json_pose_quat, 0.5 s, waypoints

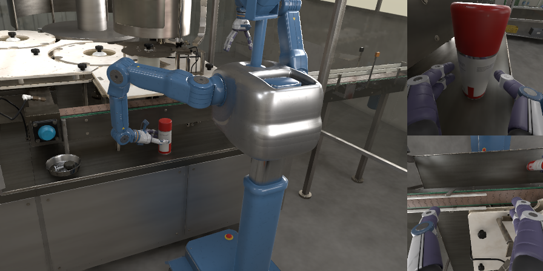R 548 -226 492, 0 0 -100, 0 100 0, 126, tips 0 -75 146, 12 74 147, -12 74 147. L 455 233 84, 24 -91 -34, -97 -25 0, 72, tips 0 44 145, 12 -45 146, -12 -45 147. Camera -998 793 905, 78 -43 -46, -45 -89 7
{"right": {"position": [0.548, -0.226, 0.492], "rotation": [0.002, 0.000, -1.000, 0.000], "gripper": 0.126, "thumb": [0.000, -0.075, 0.146], "index": [0.012, 0.074, 0.147], "middle": [-0.012, 0.074, 0.147]}, "left": {"position": [0.455, 0.233, 0.084], "rotation": [0.351, 0.648, -0.500, 0.454], "gripper": 0.072, "thumb": [0.000, 0.044, 0.145], "index": [0.012, -0.045, 0.146], "middle": [-0.012, -0.045, 0.147]}}

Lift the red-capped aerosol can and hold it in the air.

{"right": {"position": [0.547, -0.225, 0.493], "rotation": [0.001, 0.000, -1.000, 0.000]}, "left": {"position": [0.461, 0.208, 0.074], "rotation": [0.350, 0.649, -0.500, 0.455], "gripper": 0.079, "thumb": [0.000, 0.049, 0.145], "index": [0.012, -0.047, 0.146], "middle": [-0.012, -0.048, 0.147]}}
